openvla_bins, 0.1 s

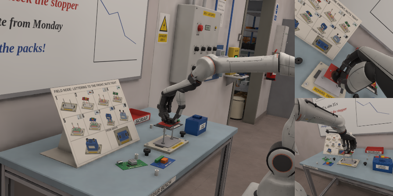R 105 91 1491, -10 97 21, -85 -20 49, 26, tips 22 47 176, 32 97 178, 6 92 175, -18 103 173, -39 106 155. Base. Camera 513, 10 -97 -21

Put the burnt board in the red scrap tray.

128 126 127 128 128 128 20 128 128 128 128 128 128 128 128 128 128 128 128 128 128 128 128 128 128
